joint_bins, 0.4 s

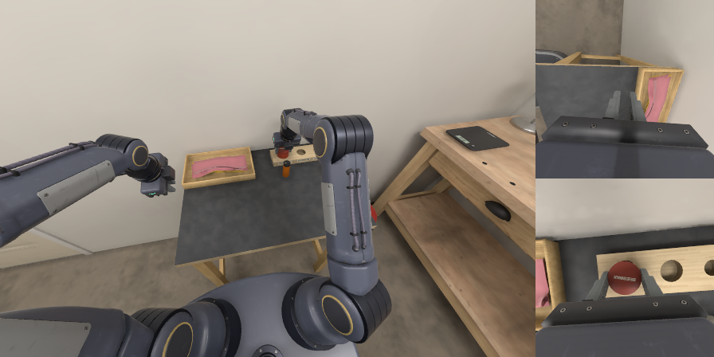R joints -17 49 -24 67 -3 47 1, 669 -197 58, 34 1 -94, 2 -100 0, 55. L joints -11 5 -4 109 -28 51 -70, 450 234 160, 34 0 -94, 94 1 34, 16. Torso joints 449. Base. Head -10 50. Camera 49 -13 618, 63 -11 -77, -17 -98 0

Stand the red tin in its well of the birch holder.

129 130 129 130 128 123 128 106 128 128 128 128 128 128 128 36 128 128 128 128 128 128
